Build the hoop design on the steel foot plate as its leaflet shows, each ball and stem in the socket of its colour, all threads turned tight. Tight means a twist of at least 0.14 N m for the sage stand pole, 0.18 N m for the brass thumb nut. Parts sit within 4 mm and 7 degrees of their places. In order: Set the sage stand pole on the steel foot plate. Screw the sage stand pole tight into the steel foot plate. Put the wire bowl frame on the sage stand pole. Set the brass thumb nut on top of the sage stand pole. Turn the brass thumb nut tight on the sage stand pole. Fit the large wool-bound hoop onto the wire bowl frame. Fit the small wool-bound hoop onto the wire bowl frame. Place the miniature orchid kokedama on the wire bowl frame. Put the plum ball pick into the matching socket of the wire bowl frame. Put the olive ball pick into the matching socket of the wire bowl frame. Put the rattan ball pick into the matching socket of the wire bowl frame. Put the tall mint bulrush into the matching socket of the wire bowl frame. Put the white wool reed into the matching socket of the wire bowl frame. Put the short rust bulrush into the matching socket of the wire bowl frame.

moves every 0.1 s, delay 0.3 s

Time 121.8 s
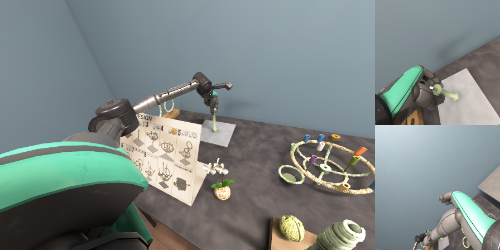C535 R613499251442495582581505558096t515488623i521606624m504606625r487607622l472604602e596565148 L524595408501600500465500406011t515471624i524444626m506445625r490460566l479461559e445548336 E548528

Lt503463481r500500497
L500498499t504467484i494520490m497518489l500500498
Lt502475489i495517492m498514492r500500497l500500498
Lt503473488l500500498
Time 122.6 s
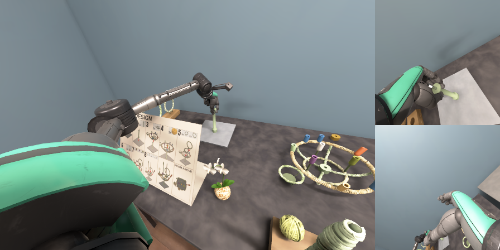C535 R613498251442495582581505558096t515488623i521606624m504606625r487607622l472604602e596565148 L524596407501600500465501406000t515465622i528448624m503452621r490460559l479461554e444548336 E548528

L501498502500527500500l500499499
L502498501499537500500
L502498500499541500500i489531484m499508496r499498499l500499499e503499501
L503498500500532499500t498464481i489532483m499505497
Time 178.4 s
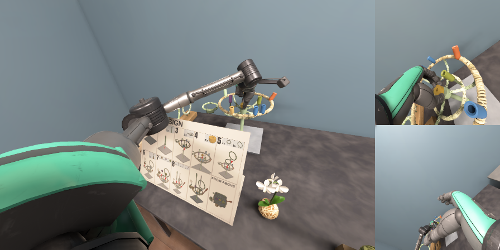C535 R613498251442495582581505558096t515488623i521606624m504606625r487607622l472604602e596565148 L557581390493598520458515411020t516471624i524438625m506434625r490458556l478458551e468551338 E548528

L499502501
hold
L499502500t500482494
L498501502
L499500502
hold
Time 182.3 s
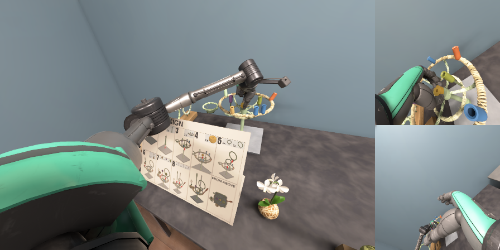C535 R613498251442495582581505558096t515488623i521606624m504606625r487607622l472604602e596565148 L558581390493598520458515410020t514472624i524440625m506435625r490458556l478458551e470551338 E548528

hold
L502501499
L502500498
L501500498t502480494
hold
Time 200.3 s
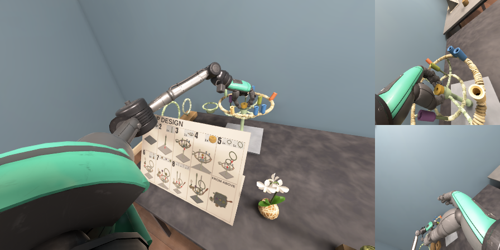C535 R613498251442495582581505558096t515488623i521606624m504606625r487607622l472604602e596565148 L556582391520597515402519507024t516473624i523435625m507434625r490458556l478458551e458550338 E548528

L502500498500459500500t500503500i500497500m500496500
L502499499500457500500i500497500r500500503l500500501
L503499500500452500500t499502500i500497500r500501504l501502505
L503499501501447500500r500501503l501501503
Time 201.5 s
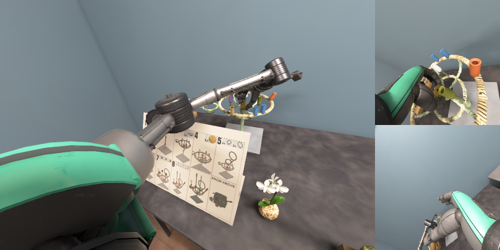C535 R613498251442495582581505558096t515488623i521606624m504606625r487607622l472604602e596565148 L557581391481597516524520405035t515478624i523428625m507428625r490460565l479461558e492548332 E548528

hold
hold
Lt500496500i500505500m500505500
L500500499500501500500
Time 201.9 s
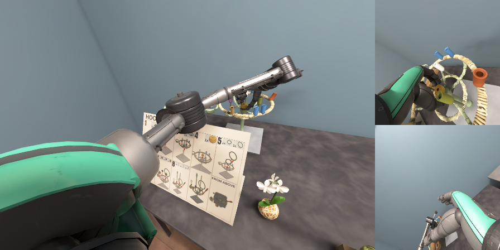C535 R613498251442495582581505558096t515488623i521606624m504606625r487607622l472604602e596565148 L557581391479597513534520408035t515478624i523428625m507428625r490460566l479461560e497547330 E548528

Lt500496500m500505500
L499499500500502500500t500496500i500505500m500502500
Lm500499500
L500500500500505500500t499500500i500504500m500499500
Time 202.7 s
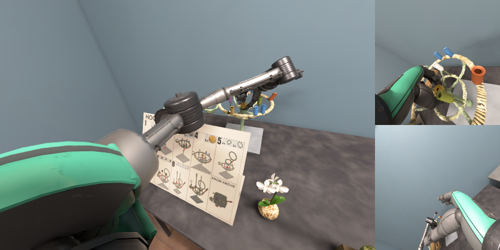C535 R613498251442495582581505558096t515488623i521606624m504606625r487607622l472604602e596565148 L557581391479597514529520406026t515474624i524435626m507431625r490460566l479461560e495548331 E548528

L497499499499554500500r500500497l501499497e438497505
L497500500499554500500i500504499m500506498r500500497
L497499501499550499500r500500497l500500498
L497499501500544498500t498489497r500500497l500500498e475495498
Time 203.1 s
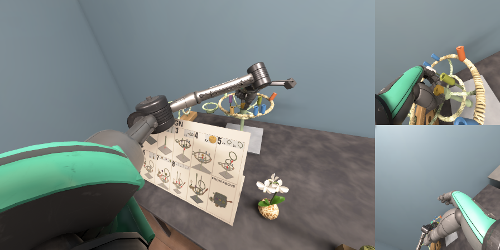C535 R613498251442495582581505558096t515488623i521606624m504606625r487607622l472604602e596565148 L557582390492597524466520408022t517472624i523436624m506434625r490460563l479461557e470549338 E548528

L497500502500541498500
L498499503500539499500r500499497l500499498
L498499503499539499500
L499499502499531498500
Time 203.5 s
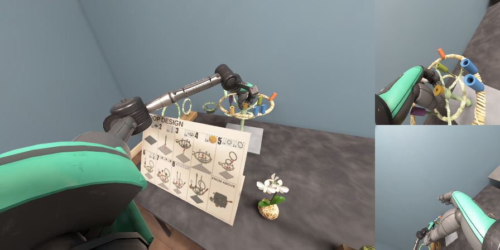C535 R613499251442495582581505558096t515488623i521606624m504606625r487607622l472604602e596565148 L557582390508597523413518454021t517472624i524437624m506434625r491460560l479461554e454548338 E548528

L500499502500516498500t497490497r499499499l500499499
hold
hold
Lr500499499l500499499
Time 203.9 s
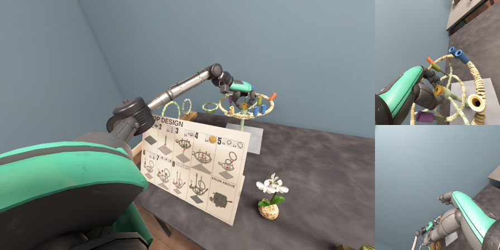C535 R613499251442495582581505558096t515488623i521606624m504606625r487607622l472604602e596565148 L556582390519597515402519504022t517472624i524437624m506434625r491459557l479460552e457550338 E548528

Lt498495499i500502500m500503499
L501499501500499499500t500499500i500499500m500500501r500501500l500501500
L501499501500490500500t500501500m500499500r500501501l500501501
L501499501500475501500t500501500i500498500m500498500
L502500499500465500500t500502500i500498500m500497499
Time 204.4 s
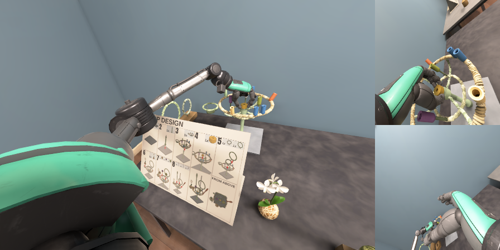C535 R613499251442495582581505558096t515488623i521606624m504606625r487607622l472604602e596565148 L557582390520597514402520507022t516473624i524437625m506434625r490458556l478458551e458550338 E548528

L502500498500461500500t500502500i500497500m500497500
L503499498500459500500t500503500i500497500m500497500
L503499500500456500500
L503499501501451500500t499501500i500497500m500498500r500500502l501500502
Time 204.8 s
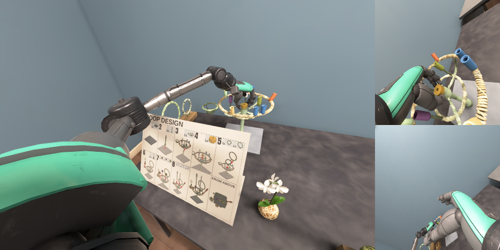C535 R613499251442495582581505558096t515488623i521606624m504606625r487607622l472604602e596565148 L557582390513597521406519471027t517475624i524434625m506432625r490459557l478459552e453548338 E548528

L503499501501447500500t499501500i500497500l501502503
L503499501501445500500r500501505l501502505
L503500501500446501500t499501500m500499500l500501504e566498491
L502500501500449502500l500500503
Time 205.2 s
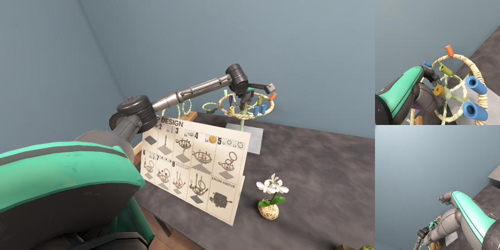C535 R613499251442495582581505558096t515488623i521606624m504606625r487607622l472604602e596565148 L557582391498597524445520419032t516477624i524431625m506429625r490459558l478459553e460548338 E548528

L501500501500454502500r500500502
L500500499500469502500i500499500r500500502l501500502
L500500498500487501500r500500502
Lr500500502
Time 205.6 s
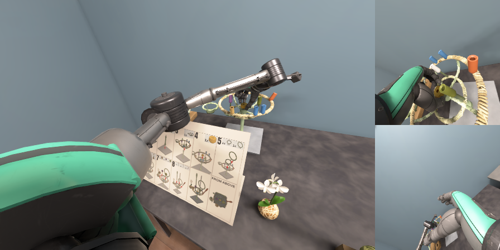C535 R613499251442495582581505558096t515488623i521606624m504606625r487607622l472604602e596565148 L557582392482597517515520403035t515478624i524429625m506428625r490460562l478461557e485548335 E548528

Lr500500502l500500501
hold
hold
hold
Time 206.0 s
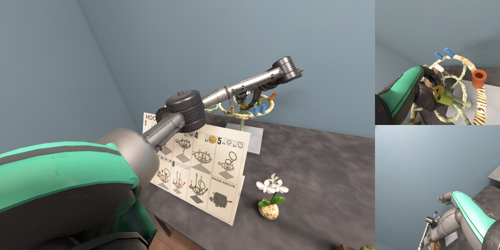C535 R613498251442495582581505558096t515488623i521606624m504606625r487607622l472604602e596565148 L557581391479597514534520408035t515478624i524428625m506428625r490460565l479461559e497547330 E548528

hold
L499500499
hold
L500500500
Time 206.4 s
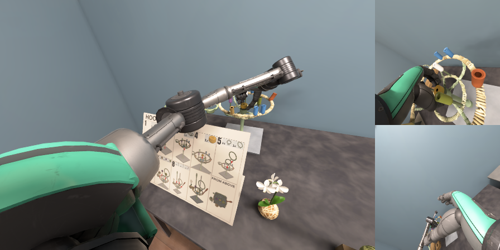C535 R613499251442495582581505558096t515488623i521606624m504606625r487607622l472604602e596565148 L557582391479597514533520408035t515478624i524428625m506428625r490460566l479461560e497547330 E548528

hold
Lt500497500i500503500m500504500
Lt500496500i500508500
L500500500500501500500i500509500m500504500
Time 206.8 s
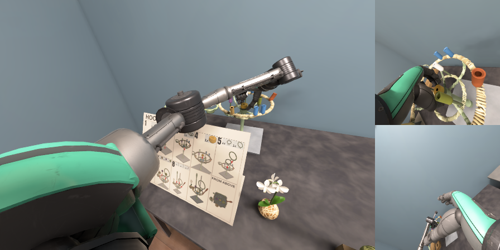C535 R613498251442495582581505558096t515488623i521606624m504606625r487607622l472604602e596565148 L557582391479597514533520408035t515478624i524428625m506428625r490460566l479461560e497547330 E548528

L500500500500502500500t500497500i500503500m500504500
Lt500497500i500502500m500504500
L499499500500501500500t500501500i500499500m500502500
L499499499500509500500t500497499i499502500m500501499r500500499l500500499
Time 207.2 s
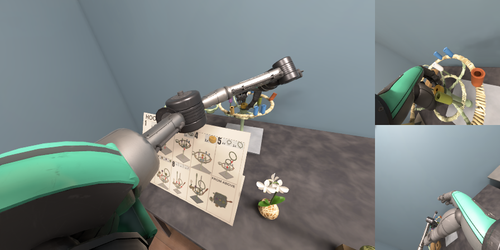C535 R613498251442495582581505558096t515488623i521606624m504606625r487607622l472604602e596565148 L558582391479597514532520408026t515475624i524435625m506432625r490460566l479461560e497547330 E548528

L499500499500526500500t500492498i499504499m500503498r500500497l500500497e461502516
L498500499500541500500t501488498i499505499m500505498l501500497
L496499498500549500500r500500497
L496499499500553499500t499490498i500504499m500505499r500500497l501499497
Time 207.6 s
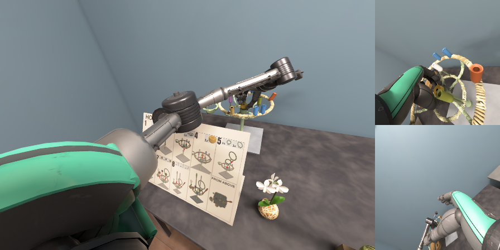C535 R613499251442495582581505558096t515488623i521606624m504606625r487607622l472604602e596565148 L557582391480597516522520405025t515474624i524436625m506433625r490460565l479461559e494547332 E548528

L496499500500555499500e437499504
L496500500499553499500t497490497i499505499m500506498r500500497e449495500
L496500501499547499500r500500497l500500498e464495498
L497500502500542499500l500500498e478495498
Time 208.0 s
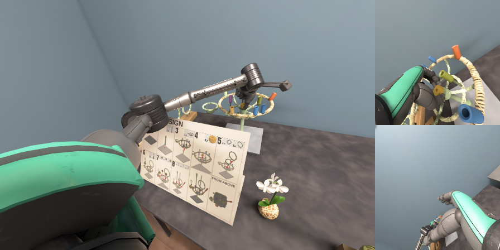C535 R613498251442495582581505558096t515488623i521606624m504606625r487607622l472604602e596565148 L558582390495597525453520414021t517472624i524437625m506434625r490460561l479460556e469549338 E548528

L497500503500539499500
L497499504500538499500r500499498l500499498
L497499504500539499500
L498499503500530498500
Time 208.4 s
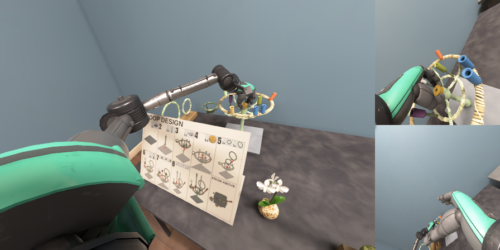C535 R613498251442495582581505558096t515488623i521606624m504606625r487607622l472604602e596565148 L557582390511597522410519462021t517472624i523438625m506434625r490460558l479460553e453547338 E548528

Lt497491498r499499499l500499499
L500499502500503499500
hold
L500500500m500505499r500498499
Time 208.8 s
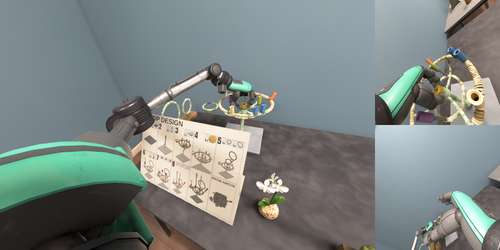C535 R613498251442495582581505558096t515488623i521606624m504606625r487607622l472604602e596565148 L556582390521597514402520506021t517472624i523438625m506434625r490459557l479459551e456549338 E548528

hold
hold
hold
hold
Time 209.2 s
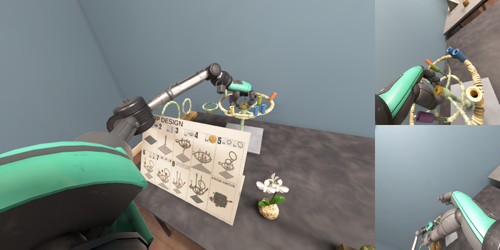C535 R613498251442495582581505558096t515488623i521606624m504606625r487607622l472604602e596565148 L556582390521597514402520507021t516472624i523438625m506434625r490458556l478458551e457549338 E548528

L500500500
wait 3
L500499502t498493498i500502499m500503498
L501499503500497500500t500498500i500501500m500501500
L501499503500483501500t500501500i500499500m500499500
L501500502500470501500t500501500i500498500m500498500
L502500500500464500500t499502500i500498500m500498500
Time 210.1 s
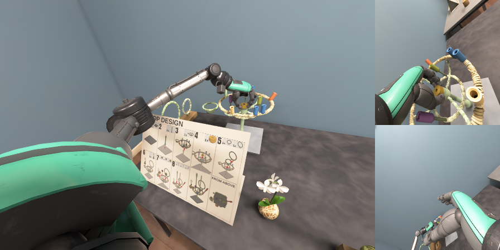C535 R613498251442495582581505558096t515488623i521606624m504606625r487607622l472604602e596565148 L556582390521597514402520507021t516472624i523438625m506434625r490457556l478458551e457549338 E548528

L502500499500462500500t499502500i499498500m500497500
L502500499500460499500t500505500i499493500m500495500r500501502l500501501
L503499499500456500500t500505500i500492500m500496500r500502506l501503503
L503499500500450500500t500503500i500494500r500501504l501502505
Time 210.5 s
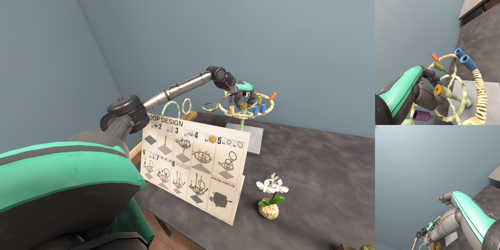C535 R613498251442495582581505558096t515488623i521606624m504606625r487607622l472604602e596565148 L557582391514597520406519472026t516475624i524435625m507432625r490457556l478458551e453547338 E548528

L504499501501447501500t499500500i501498500r500503504
L503500502501445501500r500501505l500500502
L502500501500447501500l500500503
L502500501500451502500
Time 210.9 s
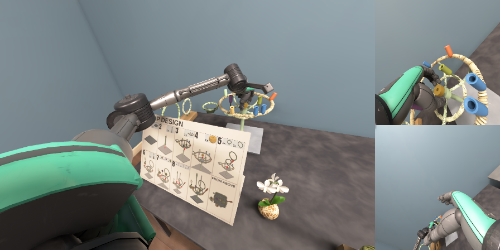C535 R613498251442495582581505558096t515488623i521606624m504606625r487607622l472604602e596565148 L557582391500597524442519421037t516480624i523428625m507428625r490459560l479461554e461547338 E548528

L501500500499458502500r500500502l500500503
L500500498499474502500
L499500498r500500501
hold
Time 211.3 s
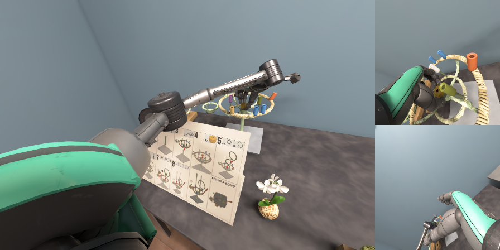C535 R613498251442495582581505558096t515488623i521606624m504606625r487607622l472604602e596565148 L557582392483597518512520403037t515479624i524427625m507428625r490460565l478461557e487547334 E548528

L499500500500500500500
hold
Lt500497500i500503500m500504500
L500500499500501500500t500495500i500505500m500505500
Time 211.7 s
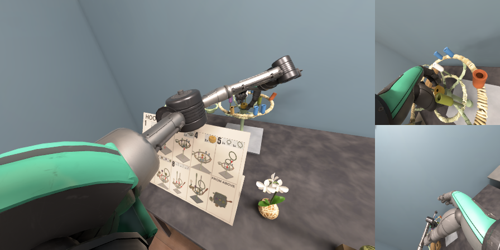C535 R613498251442495582581505558096t515488623i521606624m504606625r487607622l472604602e596565148 L557582392478597513534520408036t515479624i524427625m507428625r490460566l478461559e497546330 E548528

Lm500505500
L500500500500502500500t500496500i500505500m500505500e497497502
L500499500500502500500t500501500i500505500m500505500
L499499500500502500500t501498500i500501500m500501500
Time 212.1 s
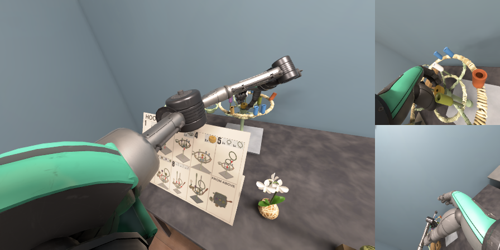C535 R613498251442495582581505558096t515488623i521606624m504606625r487607622l472604602e596565148 L557582391478597513533520408032t515477624i524430625m507431625r490460566l478461559e496546330 E548528

L499500500500506500500t501492498i499501499m500502498r500500498l501500499
L500500499500523500500t501487497i499502499m500503498r500500497l501500497
L499499499500540500500m500504498
L497499499500550499500t500489497i500503499m499505498r500500497e433503517
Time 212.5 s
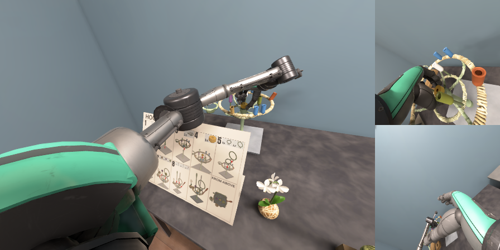C535 R613498251442495582581505558096t515488623i521606624m504606625r487607622l472604602e596565148 L557581391479597514531520407027t515476625i524435625m507435626r490460566l478461559e495545331 E548528

L497499500500553499500r500500497l501500498
L497499500500555499500t497488497i500502499m500506498l501499498
L497500500500554500500i500502500r500500497l500499498
L497500501500549499500r500500497l500500498e464494499
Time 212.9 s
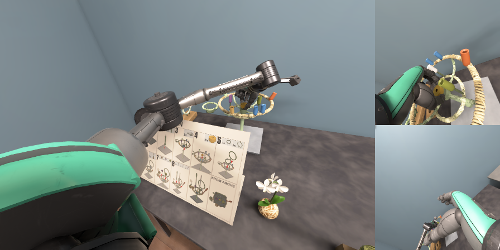C535 R613498251442495582581505558096t515488623i521606624m504606625r487607622l472604602e596565148 L558582391487597522482520404022t517473624i523437624m506435625r490460563l479461556e476547337 E548528

L498499502500544499500l500500498
L498499502500541499500r500499498l500499498
L498499503499539499500t496489497
L499499503499539498500r500499499l500499499
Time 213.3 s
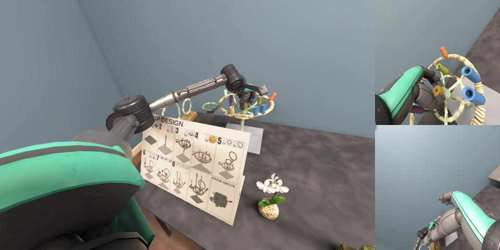C535 R613498251442495582581505558096t515488623i521606624m504606625r487607622l472604602e596565148 L558582390505597524420518442021t517473624i523438624m507435625r490460560l479460554e456547338 E548528

L500499502500530498500
L501499502500514498500r499499499l500499499
hold
hold
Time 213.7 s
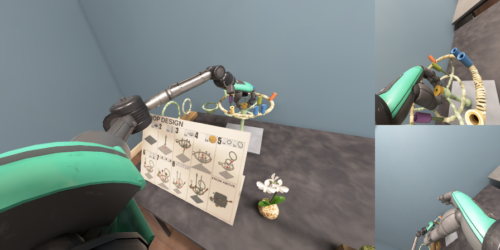C535 R613498251442495582581505558096t515488623i521606624m504606625r487607622l472604602e596565148 L557582390517597516402518495021t517473624i524438624m507435625r490459558l479459552e456548338 E548528

L500500500500500500500t495488497m500505499r500499499
hold
hold
hold
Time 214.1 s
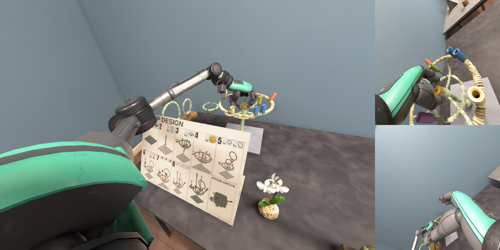C535 R613498251442495582581505558096t515488623i521606624m504606625r487607622l472604602e596565148 L557582390520597514402519507021t517473624i524438624m507435625r490459557l478458551e458549338 E548528

L500500500
hold
hold
hold
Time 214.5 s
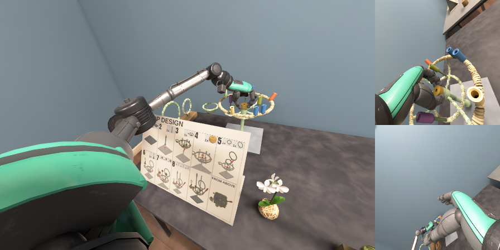C535 R613498251442495582581505558096t515488623i521606624m504606625r487607622l472604602e596565148 L557582390520597514402519507021t515473624i524438624m507435625r490458556l478458551e458549338 E548528

L500500500
hold
hold
hold
hold
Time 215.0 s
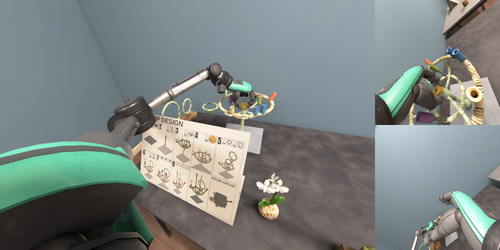C535 R613498251442495582581505558096t515488623i521606624m504606625r487607622l472604602e596565148 L556582390520597514402519507021t515472624i524438624m507434626r490458556l478458551e457549338 E548528

L502499502t499495499i500501500m500503499
L503499503500496500500t500501500i500501500m500501500
L503499502501483500500i500499500m500499500
L502499501501469500500t499500500i500498500m500498500
L502500500500462500500t499500500i500497500m500497500
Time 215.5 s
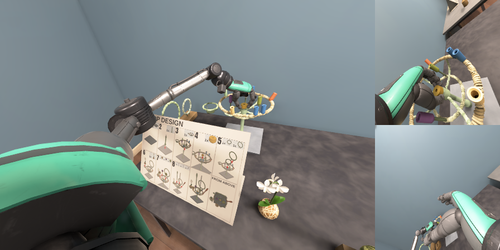C535 R613498251442495582581505558096t515488623i521606624m504606625r487607622l472604602e596565148 L557582390520597514402519507022t515473624i524438624m507435625r490458556l478458551e458549338 E548528

L503500499500460500500t499501500i500497500m500496500
L503500499500459500500t500504500i500493500m500494500r500500503l501502502
L504498499501455500500t501504500r500501504l500501503
L503499500501449500500i500495501m499498500r500503505l501502506
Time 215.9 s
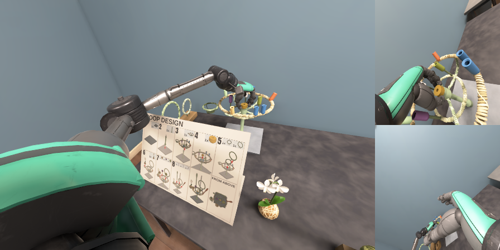C535 R613498251442495582581505558096t515488623i521606624m504606625r487607622l472604602e596565148 L557582391511597521409519464027t514476624i524436625m507432626r490458556l478458551e453547338 E548528

L503499501501445500500t501500500r500501506l500501504
L502499502501445501500
L501499501500448502500i500499500r500499503l500500502
L501500501500451502500r500500502
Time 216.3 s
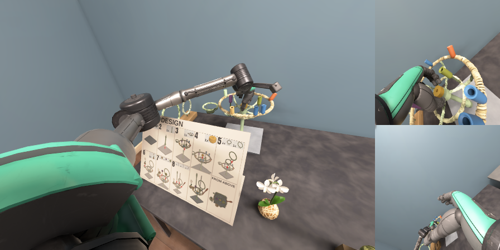C535 R613498251442495582581505558096t515488623i521606624m504606625r487607622l472604602e596565148 L558582391496597524453520414037t515480624i524429625m507427626r490460561l479460555e462547338 E548528

L500500500500460501500r500500502l500500502
L500500498500478501500
hold
L498500499500499501500
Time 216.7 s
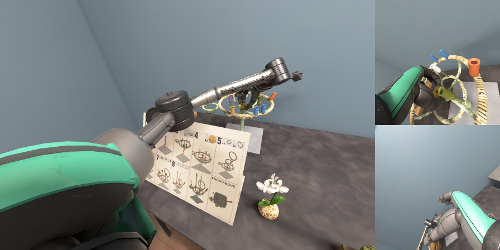C535 R613498251442495582581505558096t515488623i521606624m504606625r487607622l472604602e596565148 L558582392481597516522520405036t515479624i524428625m506428626r490460565l478460558e489547334 E548528

Ll501501501
Lt500495500i500505500m500505500
L501500500500501500500
L500500500500502500500t500495500i500505500m500506500
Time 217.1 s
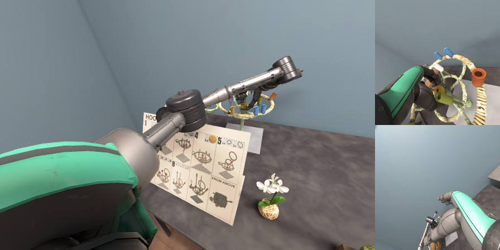C535 R613498251442495582581505558096t515488623i521606624m504606625r487607622l472604602e596565148 L557582391478597513533520408036t515479624i524428625m506428626r490459566l478460559e497546330 E548528

Lt500501500i500505500m500505500e497497502
L499500500500501500500t500498499i500501499m500501499
L500500500500502500500t501493498i499502499m500503498r500500498l500499498
L500500499500509500500t501491498m500502498r500500497l501500497
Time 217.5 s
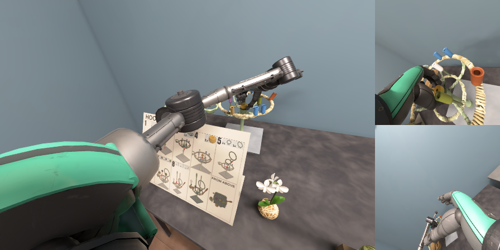C535 R613498251442495582581505558096t515488623i521606624m504606625r487607622l472604602e596565148 L557582391478597514532520407028t515475625i524433625m506433626r490460566l479461560e496546330 E548528

L499499499500525500500t500494499m500502499
L498499499500541500500i500501500r500500497l500500497
L497499498500550500500t500493499m500503499r500500497e434501517
L497499498499553500500t499492499i500502500m500504499l500500498
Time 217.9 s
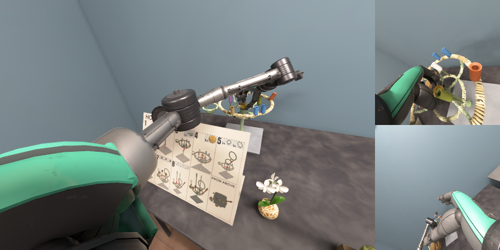C535 R613498251442495582581505558096t515488623i521606624m504606625r487607622l472604602e596565148 L557582391480597516522521405025t515474624i523434625m506433625r490460564l479461558e494546332 E548528

L496500498499555499500t499491498r500500497l501499498
L496500499499553499500t498491498i500502500m500505499l501499498
L496500499500547499500t498491497i500502499m500505498r500499497l500499498e464495498
L497500500500542499500i500503499m500506498r500499497l500500498e478493498
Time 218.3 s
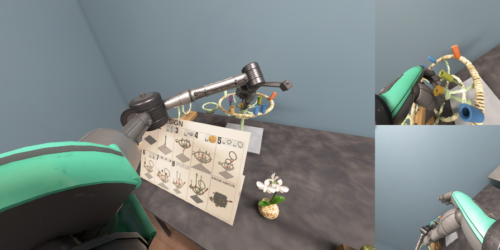C535 R613498251442495582581505558096t515488623i521606624m504606625r487607622l472604602e596565148 L558582390494597525453519414023t517473624i523436625m506434625r490460561l479461555e469547338 E548528

L497499501499540499500t497490498i500504499m500508498l500499498
L497499502499538499500r499499498
L498499502500538498500l500499499
L499499501500530498500
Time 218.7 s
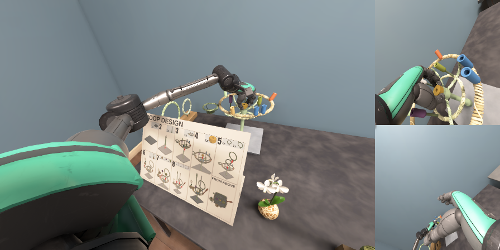C535 R613499251442495582581505558096t515488623i521606624m504606625r487607622l472604602e596565148 L557582390510597523409519462021t517471623i523437624m506434625r490459558l479460552e453546338 E548528

L500499501500515498500r500498499
hold
L500499500500501500500
hold
